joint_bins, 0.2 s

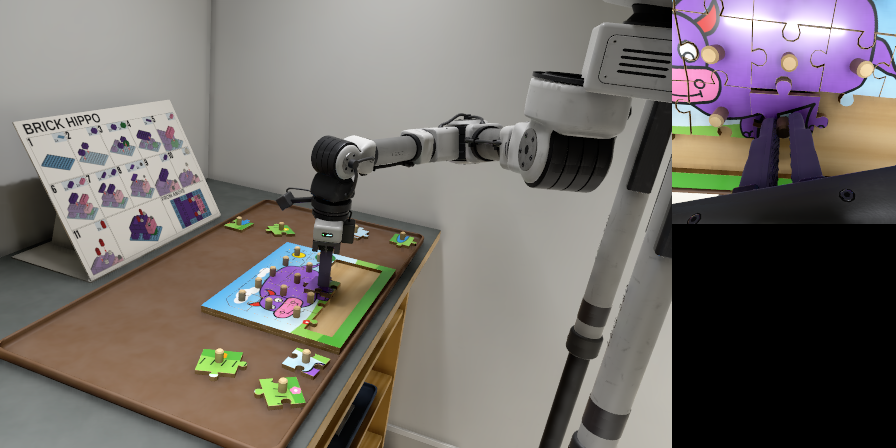R joints 66 81 -99 133 -103 91 49, 583 7 44, 0 -1 -100, 33 -95 1, 11. Torso joints 617. Base. Camera 273 839 482, 32 -88 -35, -92 -37 10

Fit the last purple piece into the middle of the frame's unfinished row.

128 127 126 127 126 127 128 0 128 128 128 128
